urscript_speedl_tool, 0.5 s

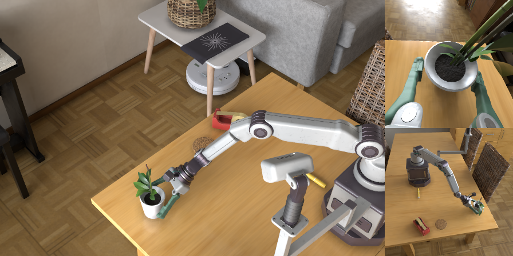R -115 1328 945, -72 59 -36, -44 0 90, 100. Camera 1375, 0 72 69, 100 -1 0

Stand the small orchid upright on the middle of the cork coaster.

speedl(in_tool([0.000, 0.000, 0.003, 0.00, 0.00, 0.00]), a=5)
rq_move(92)
